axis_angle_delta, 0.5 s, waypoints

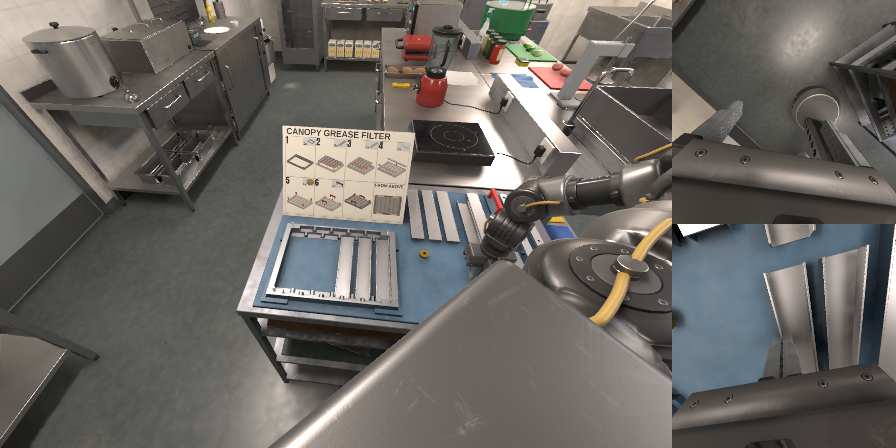R 214 -607 28, -1 0 -100, -66 -75 0, 1. L 418 475 325, 0 0 -100, 0 -100 0, 110. Base. Head -35 48. Camera 115 -45 699, 55 -38 -74, -57 -82 0

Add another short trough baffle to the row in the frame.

right position: 0.4 0.4 4.1; gripper: 0.0
left position: 0.0 0.0 0.0; rotation: -0.22 -0.98 -0.02 0.1
base: 0.0 0.0 0.0
